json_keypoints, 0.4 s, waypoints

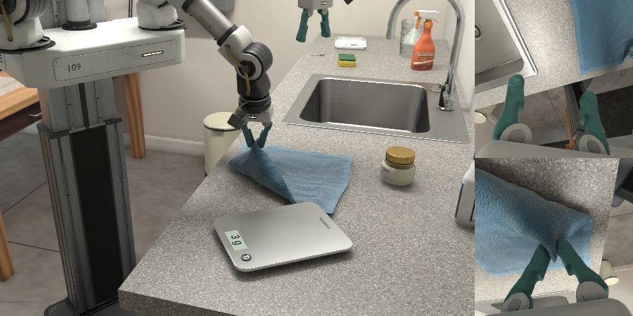R 449 171 82, -10 14 -99, -80 -60 -1, 5. L 387 407 280, 0 0 -100, 0 -100 0, 72. Camera 1234 -520 538, -70 57 -43, 63 78 0
{"right": {"points": [460.2, 155.0, 200.6, 458.9, 178.9, 82.3, 438.6, 163.7, 82.2]}, "left": {"points": [386.8, 407.0, 400.1, 386.6, 360.8, 280.2, 386.6, 452.8, 280.0]}}

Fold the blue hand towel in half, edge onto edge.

{"right": {"points": [437.0, 172.6, 212.9, 433.2, 195.2, 94.3, 417.5, 173.3, 93.7]}, "left": {"points": [386.6, 406.8, 400.2, 386.5, 360.8, 280.2, 386.5, 452.8, 280.1]}}
